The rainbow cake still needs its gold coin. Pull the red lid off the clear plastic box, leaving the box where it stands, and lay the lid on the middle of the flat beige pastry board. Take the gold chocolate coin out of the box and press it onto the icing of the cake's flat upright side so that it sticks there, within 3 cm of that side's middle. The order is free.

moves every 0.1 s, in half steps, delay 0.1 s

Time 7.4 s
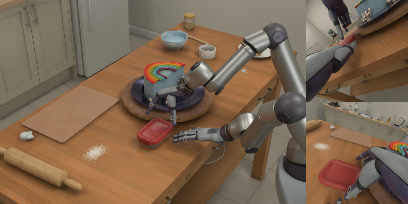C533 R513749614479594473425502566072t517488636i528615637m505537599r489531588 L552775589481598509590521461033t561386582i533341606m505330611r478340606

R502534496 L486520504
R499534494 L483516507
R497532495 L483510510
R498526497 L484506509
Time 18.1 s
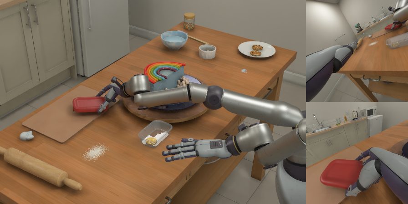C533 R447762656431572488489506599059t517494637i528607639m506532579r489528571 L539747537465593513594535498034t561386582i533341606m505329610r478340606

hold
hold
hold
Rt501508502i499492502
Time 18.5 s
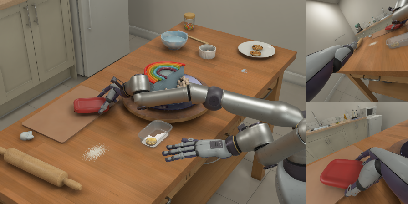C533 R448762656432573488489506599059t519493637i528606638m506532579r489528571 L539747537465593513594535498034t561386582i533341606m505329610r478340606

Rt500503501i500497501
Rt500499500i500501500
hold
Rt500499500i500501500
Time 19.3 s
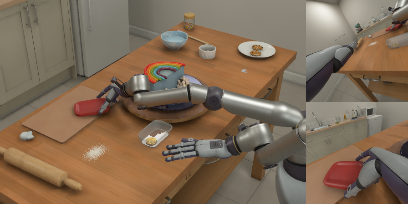C533 R448762656432573488489506599067t518489636i528612638m505532580r489528572 L539747537465593513594535498034t561386582i533341606m505329610r478340606

Rm500503510r500502511
Rt499500500i500501500m500502509r500502508
Rm500502508r500501505
Rm500501506
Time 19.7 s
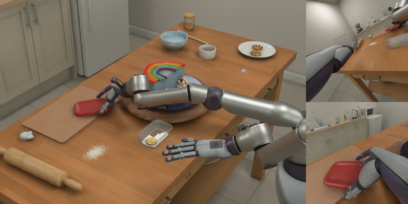C533 R448762656432573488489506599071t517487636i528614637m505535592r489530585 L539747537465593513594535498034t561386582i533341606m505329610r478340606

hold
hold
hold
R500498500r500500501
R500484500499500503500
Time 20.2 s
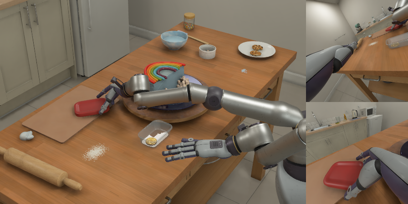C533 R448762656432573488489506599071t517487636i528614637m506536598r489530588 L539747537465593513594535498034t561386582i533341606m505329610r478340606

R500468500
R509454499501496502500
R516452495502494496500
R526452497507488489500
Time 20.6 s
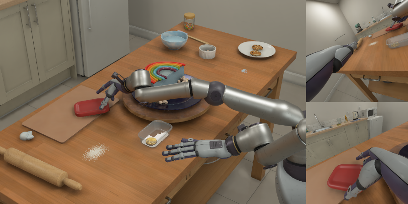C533 R450753656432572487487505599071t517487636i528614637m506536598r489530588 L540747537465593513594535498034t561386582i533341606m506329610r478340606

R525462491515480482500
R529462495519478480500
R526470492520476479500
R525474495521476481500
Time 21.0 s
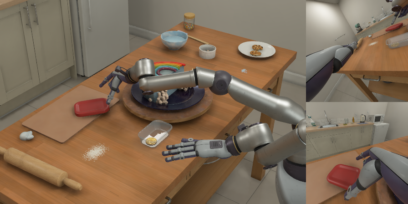C533 R456746654445583488471495596071t517487636i528614637m505536598r489530588 L539747537465593513594535498034t561386582i533341606m505329610r478340606

R524478493521476481500
R522480494520476482500
R521484492520474482500
R519484493520476482500
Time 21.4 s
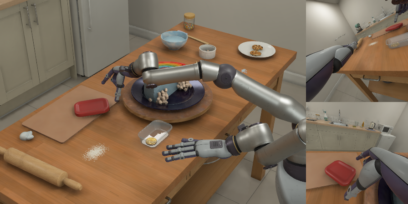C533 R461742653458590492455487588071t517487636i528614637m505536598r489530588 L539747537465593513594535498034t561386582i533341606m505329610r478340606

R518488494520476482500
R518490494521474481500
R518490494521474481500
R515494494520476482500
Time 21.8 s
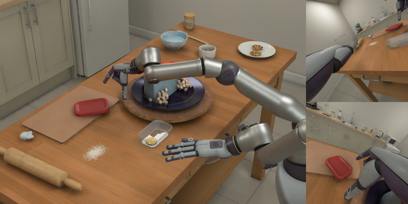C533 R466740652472596500437482575071t517487636i528614637m505536598r489530588 L539747537465593513594535498034t561386582i533341606m505329610r478340606

R515496494520476482500
R515498494520474482500
R515500494520474482500
R513502495520476482500
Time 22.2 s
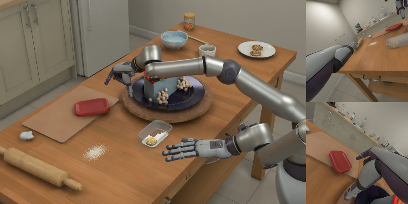C533 R470739651486598512419482556071t517487636i528614637m506536598r489530588 L539747537465593513594535498034t561386582i533341606m506329610r478340606

R513504495520476482500
R511506496518476483500
R510508497516478484500
R507512496513480486500
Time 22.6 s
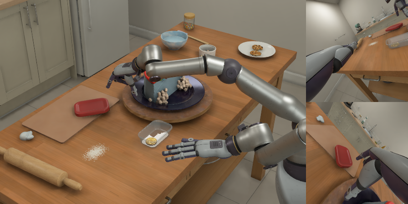C533 R472740651495597522410486540071t517487636i528614637m505536598r489530588 L539747537465593513594535498034t561386582i533341606m505329610r478340606

R506512494511484487500
R505512497509486488500
R503512498507490492500
R502508499504494495500
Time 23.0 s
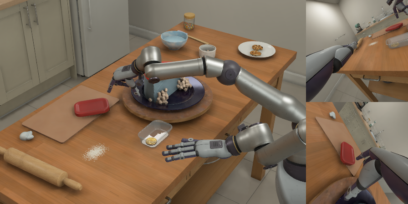C533 R474743650501595530404493528071t517487636i528614637m506536598r489530588 L539747537465593513594535498034t561386582i533341606m506329610r478340606

R499504498
hold
hold
hold
Rt519509502i501508497m500504508r500501502
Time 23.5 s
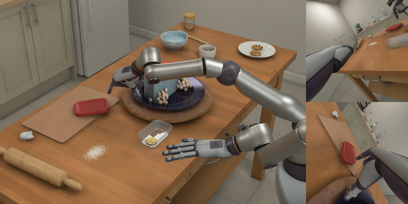C533 R474743650502595531404493526071t517487636i528614637m505536598r489530588 L539747537465593513594535498034t561386582i533341606m506329610r478340606

Rt552542496i502520491m500529533r500508518
Rt564575477i504534478m500585540r496555546
Rt539595456i504531476m500613511r492600534
Rt494587451m500598479r490609500
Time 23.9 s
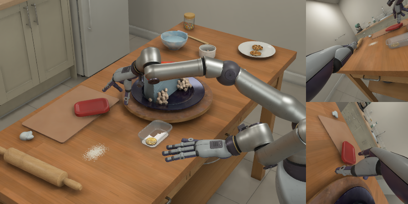C533 R474743650502595531404493526056t587560614i532648618m505617641r485584635 L539747537465593513594535498034t561386582i533341606m505329610r478340606

Rt475554468
Ri500503496m500518485
Ri500503496m500506493r499511490
R503502501t496502499i500503496r499508491
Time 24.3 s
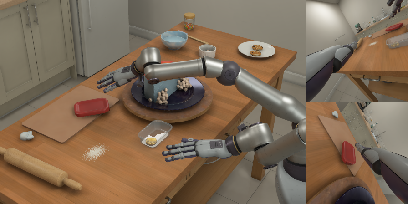C533 R474743650502595531404493526033t563613582i533656609m505669613r478654613 L539747537465593513594535498034t561386582i533341606m505329610r478340606

R514508504500500496500i500502497
R526516506501498490500r500503496
R535524505501498486500i500501499
R540534505500498484500
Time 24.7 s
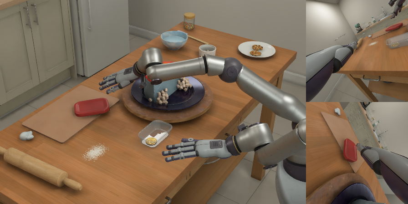C533 R478746651506595532403498526033t561614581i533658606m505670611r478660606 L539747537465593513594535498034t561386582i533341606m505329610r478340606

R541542507499500482500
R538548506499502482500
R527550503499502487500
R517548502500502488500
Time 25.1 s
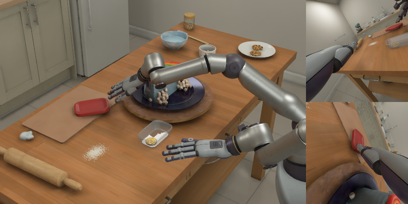C533 R487757652519593531404511526034t561614581i533659605m505670611r478661606 L539747537465593513594535498034t561386582i533341606m506329610r478340606

R505544501499502491500
R497538499
R485524497
R475514496500498504500
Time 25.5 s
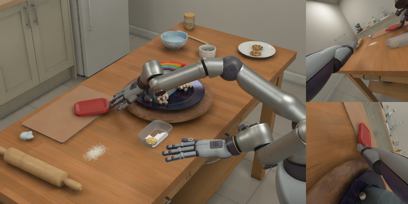C533 R488764652523592531405515527034t561614581i533659605m505670611r478661606 L539747537465593513594535498034t561386582i533341606m506329610r478340606

R471510494501498509500
R472508495502500511500
R469508495501500509500
R470508496501498509500
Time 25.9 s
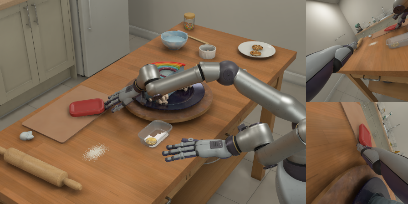C533 R480767651517594531404508526034t561614581i533659605m506670611r478661606 L539747537465593513594535498034t561386582i533341606m506329610r478340606

R470508496501498509500
R470510496501498509500
R470508496501498509500
R470508496501498509500
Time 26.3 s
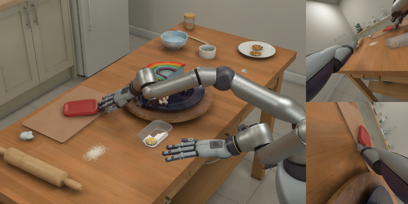C533 R473769650510594532403502525034t561614581i533659605m505670611r478661606 L539747537465593513594535498034t561386582i533341606m505329610r478340606

R470508496501498509500
R469510495499498510500
R472508495501500509500
R476508498501500509500
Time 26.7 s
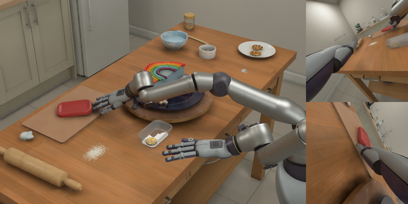C533 R467771649504595532403496524034t561614581i533659605m505670611r478661606 L539747537465593513594535498034t561386582i533341606m506329610r478340606

R477506497500498507500
R481504499500498504500
R489504497499500503500
hold
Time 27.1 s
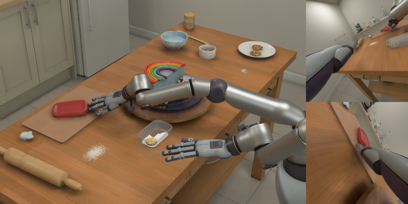C533 R463772649500595532403492523034t561614581i533659605m506670611r478661606 L539747537465593513594535498034t561386582i533341606m505329610r478340606

hold
hold
R513486495500496496500
R528472489499490491500
R533460481501484490500
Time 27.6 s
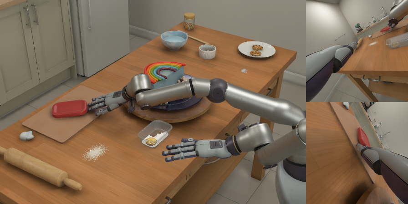C533 R464771648501595531403493523034t561614581i533659605m505670611r478661606 L539747537465593513594535498034t561386582i533341606m505329610r478340606

R534458476500478488500
R536450470499474487500
R537442465499470487500
R536438458498468489500
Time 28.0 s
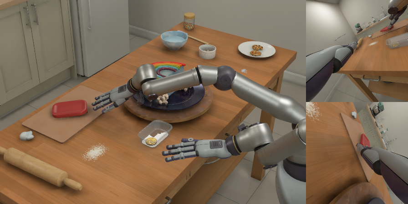C533 R472760642504595532400503504034t561614581i533659605m505670611r478661606 L539747537465593513594535498034t561386582i533341606m506329610r478340606

R533440460499472494500
R526446462498478497500
R523454468497484499500
R514474480497490499500
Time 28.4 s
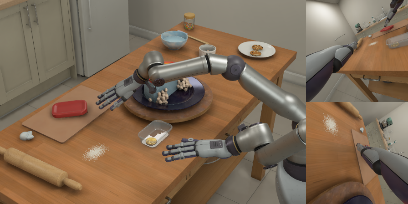C533 R478748634501595532401506485034t561614581i533659605m505670611r478661606 L539747537465593513594535498034t561386582i533341606m505329610r478340606

hold
hold
hold
Rr500501498
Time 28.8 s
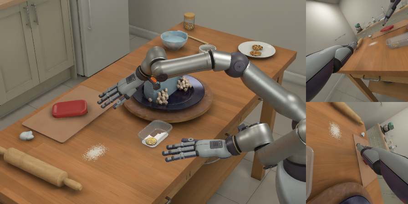C533 R480745632500595531402506481034t561614581i533659605m506670611r478661606 L539747537465593513594535498034t561386582i533341606m505329610r478340606

Rt511492505i499494507m500493508r500500499
Rt524465523i497481519m500454529r502477519
Rt515433542i497470525m500399520r507424530
Rt478409549i496464523m500387487r510390502
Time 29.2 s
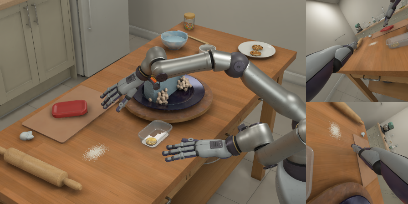C533 R480745632500595531402506481032t584581604i531640624m506618641r481631628 L539747537465593513594535498034t561386582i533341606m506329610r478340606

Rt435409533i497474514m500419460r508403467
R500498500t445441513
Rt465470499
Rt487488497m500497494r500495490
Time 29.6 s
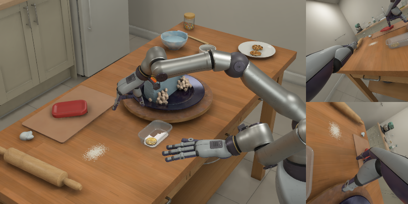C533 R480745632500595531402506481067t523493637i528615637m505538602r489534597 L539747537465593513594535498034t561386582i533341606m506329610r478340606

Rt494501499i500497501r500496492
R504494495500494500500t497510500i499492501
R508488491501488497500t499513501i499489501
R511484487501486497500t499512500i499489500
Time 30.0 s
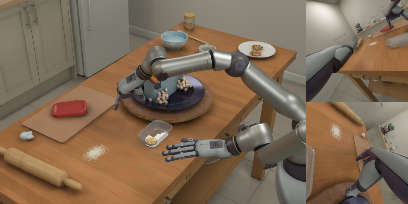C533 R481744631499595531403506478059t517497637i528609639m506536599r489531589 L539747537465593513594535498034t561386582i533341606m506329610r478340606

R513490483498482497500t500512500i499490500
R518490478497478495500t500511500i499490500
R520492475499474494500t500505500i499490500
R523496473499470494500t500504500i499492500
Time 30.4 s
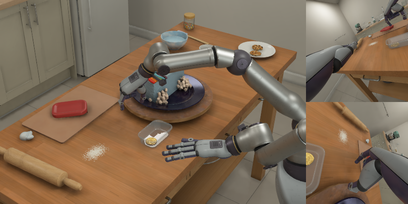C533 R484741626497595530408510461037t517512637i526593639m505536599r489531589 L539747537465593513594535498034t561386582i533341606m505329610r478340606

R527500471496468493500i500500499m500500499r500500499
R527502471497466495500t500508499i500496499m500498496r500499496
R527504471497466495500t500498500i500500499m500500499r500500499
R527508471494468494500t500501500i499494500
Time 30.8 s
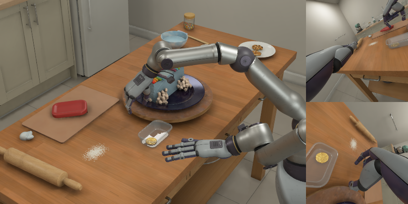C533 R489741620494596528420512441029t517516637i526589638m506535597r489530586 L539747537465593513594535498034t561386582i533341606m506329610r478340606

R524508470494468497500t500498500i500499500m500501502r500501502
R525510472494466497500
R526510473495466499500t500499500
R526512473493466500500
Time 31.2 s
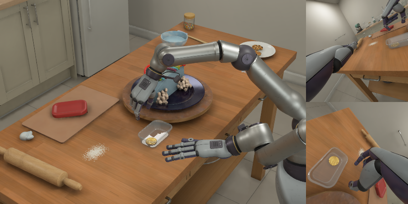C533 R495744612488597522440510421031t517514637i526588638m505536598r489531588 L539747537465593513594535498034t561386582i533341606m505329610r478340606

R524514474491468501500
R523518475491468501500
R523518475489468502500
R520520479489472502500
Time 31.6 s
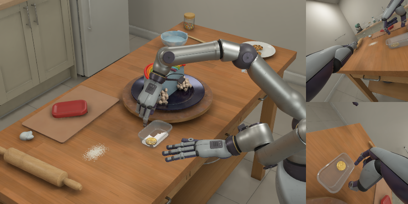C533 R499746607483598513459505409031t517514637i526588638m506536598r489531588 L539747537465593513594535498034t561386582i533341606m505329610r478340606

R516520484489476502500
R514522488490480503500
R509522492492484502500
R505512497496490500500
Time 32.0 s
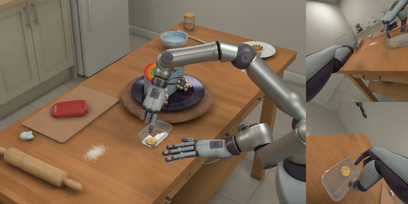C533 R503751603479598502476497403031t517514637i526588638m506536598r489531588 L539747537465593513594535498034t561386582i533341606m505329610r478340606

hold
R500500500
hold
R500502500
R503512494500498504500
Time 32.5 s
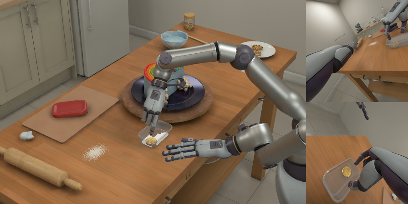C533 R503752603479598501478496402031t517514637i526588638m506536598r489531588 L539747537465593513594535498034t561386582i533341606m505329610r478340606

R505524488500496507500
R501532490
R498540497501498502500
R497538499
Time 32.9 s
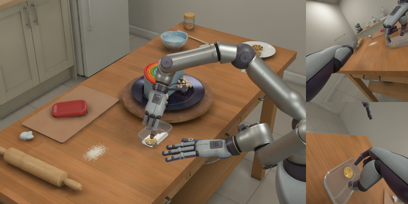C533 R503758601476597501480496402031t517514637i526588638m506536598r489531588 L539747537465593513594535498034t561386582i533341606m505329610r478340606

R500532500
R498526501
R498520501
R500514500
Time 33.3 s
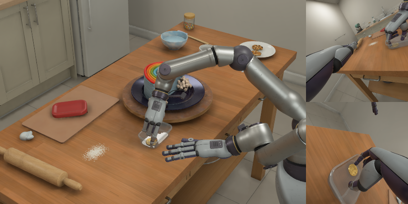C533 R503764601476597501480496402031t516514637i526588638m506536598r489531588 L539747537465593513594535498034t561386582i533341606m506329610r478340606

Ri500501501
hold
R500510500
R500510500500500500500t501503500i500498500
R501510502496500500500t501505500i500495500
R501510502493500500500
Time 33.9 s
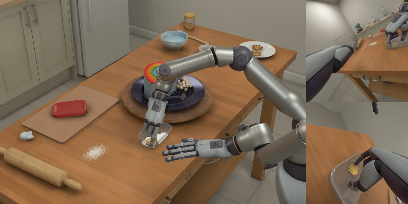C533 R503764601475597500480495402031t516514637i526587638m505536598r489531588 L540747537465593513594535498034t561386582i533341606m506329610r478340606

R498510501493500500500t501505500i499495500
R499510498i499494500
Rt501505500i499494500
Ri499494500
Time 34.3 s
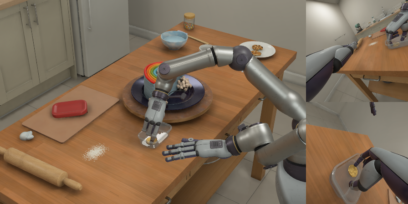C533 R503764601475597497480492402026t515516637i525580638m506536598r489531588 L540747537465593513594535498034t561386582i533341606m506329610r478340606

Rt501505500i499494500
Rt501505500i499494500
Ri499494500
Rt502506500i500494500
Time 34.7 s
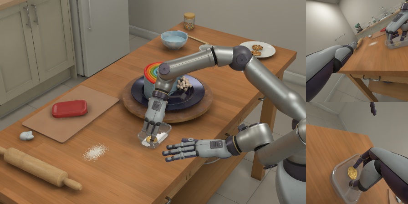C533 R503764601475597497480492402021t515517637i524573638m506536598r489531588 L540747537465593513594535498034t561386582i533341606m505329610r478340606

Rt502506500i499494499
Rt502506500i499494499
Rt502506500i500494500
Rt502501500
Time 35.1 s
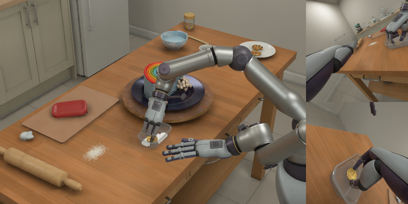C533 R502764601475597497480492402015t515520637i524566638m506536598r489531588 L540747537465593513594535498034t561386582i533341606m506329610r478340606

Rt502504500i500498499m500500499r500500499
Rt503509499i500495497m500498496r500499496
Rt503510499i500494497m500498495r500498495
Rm500498495r500499495
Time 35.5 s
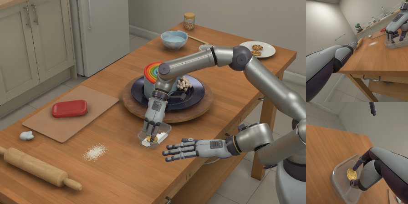C533 R502764601475597497480491402011t514522637i524564637m506535596r489530586 L539747537465593513594535498034t561386582i533341606m505329610r478340606

Rm500498495r500499495
Rm500498495r500499495
Rm500498495r500499495
R502502499m500499495r500499495
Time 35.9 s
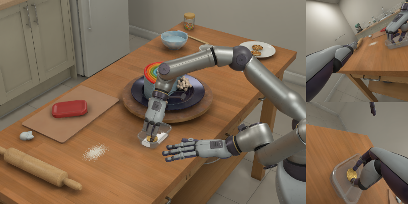C533 R502764601475597497480491402007t514525636i524564637m505533590r489529580 L539747537465593513594535498034t561386582i533341606m506329610r478340606

R503494501m500499495r500499495
R503484501m500499495r500500495
R501472502t501504500i499496499m500499495r500500495
R502462499t501502500i500499500m500501498r500501498
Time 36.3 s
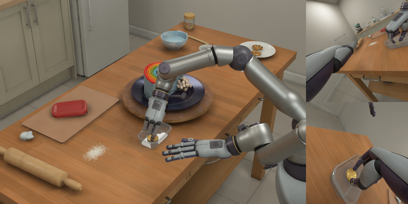C533 R503763601475597496480491402007t516525636i524564637m505531584r489528574 L539747537465593513594535498034t561386582i533341606m506329610r478340606

R504456500t500501500m500501502r500500502
R503458501m500501505r500500505
R503468501m500501505r500500505
R500482500
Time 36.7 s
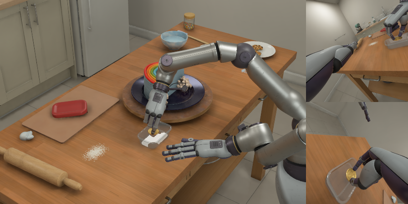C533 R504753601475597496480491402007t516525637i524564638m506532585r489528575 L539747537465593513594535498034t561386582i533341606m505329610r478340606

R500494500m500501502r500500502
hold
Rr500500501
R501498502
R508490509505498501500
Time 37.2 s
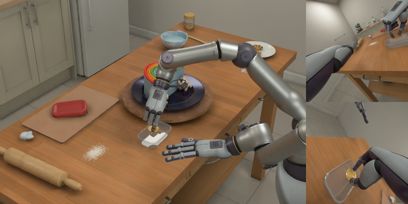C533 R504752601475597496480491402008t516525637i524564638m505533588r489528577 L539747537465593513594535498034t561386582i533341606m506329610r478340606

R513484515511496503500
R516482516516492504500
R516486516524488505500m500500501
R519486517528486505500
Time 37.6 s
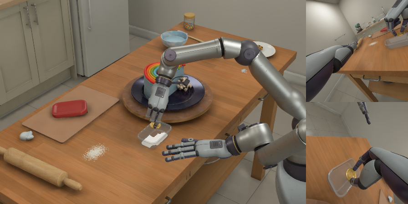C533 R507748605473596504485500401008t516525637i524564638m505533588r489528578 L539747537465593513594535498034t561386582i533341606m506329610r478340606

R522488518531484505500
R524488518533482504500
R523490519533480502500
R523492519533480502500t501502499i500498499m500500499
